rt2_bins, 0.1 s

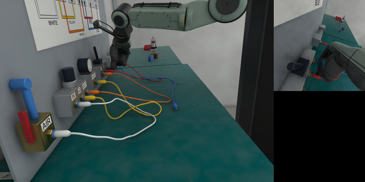R 230 -559 77, 30 -19 -93, -77 -62 -12, 0, tips 19 46 128, 24 69 131, 8 54 76, -13 52 67. Base. Camera 721 157 280, -62 -71 -34, -73 68 -8

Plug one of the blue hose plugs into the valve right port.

0 129 127 128 128 128 128 255 128 128 128 128 128 128 128 128 128 128 128 128 128 128 128
